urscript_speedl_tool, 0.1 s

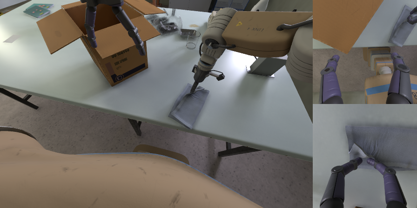R 193 459 354, -1 100 0, -52 0 -85, 10, tips 0 -14 146, 0 12 146. L -113 193 299, 0 100 0, 97 0 -24, 126, tips 0 75 146, 0 -74 147. Head 14 60. Camera 1256, 0 87 50, 100 0 0

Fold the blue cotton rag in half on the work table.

speedl(in_tool([0.000, 0.000, 0.000, 0.00, 0.00, 0.00]), a=5) # right
rq_move(215) # right
set_thumb([0.000, -0.038, -0.002]) # right
set_index([0.000, 0.034, 0.005]) # right
speedl(in_tool([0.000, 0.000, 0.000, 0.00, 0.00, 0.00]), a=5) # left
rq_move(0) # left
set_thumb([0.000, 0.000, 0.000]) # left
set_index([0.000, 0.000, 0.000]) # left
set_head([0.00, 0.00])
